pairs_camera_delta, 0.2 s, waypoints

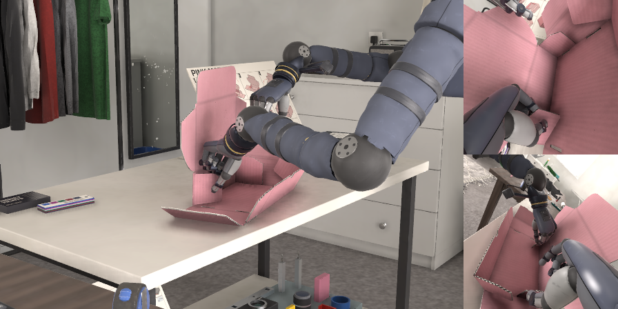R 93 -53 1606, -10 99 8, -62 1 -79, 31, tips 15 15 124, 15 79 125, 6 44 74, -10 40 66, -21 39 60. L -38 73 1479, -39 87 30, 19 39 -90, 0, tips 15 -44 121, 16 -55 124, 6 -46 62, -10 -43 56, -22 -42 51. Base. Camera 413, 0 -98 -21

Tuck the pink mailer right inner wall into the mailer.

R: position x=+14 y=-26 z=+40 rotation rx=-6.0 ry=-4.8 rz=+3.6 grip=+1 thumb thumb_x=+0 thumb_y=-1 thumb_z=+0 index index_x=+0 index_y=+0 index_z=+0 middle middle_x=+0 middle_y=-1 middle_z=+1 ring ring_x=+0 ring_y=-1 ring_z=-1 little little_x=+0 little_y=+0 little_z=+0 | L: position x=-2 y=+23 z=+0 rotation rx=-1.4 ry=+0.3 rz=-1.4 thumb thumb_x=+4 thumb_y=-25 thumb_z=-13 index index_x=+6 index_y=+29 index_z=-16 middle middle_x=+0 middle_y=+1 middle_z=+1 ring ring_x=+0 ring_y=+0 ring_z=+0 little little_x=+0 little_y=+0 little_z=+0 | base forward=+0 left=+0 turn_left=+0.0
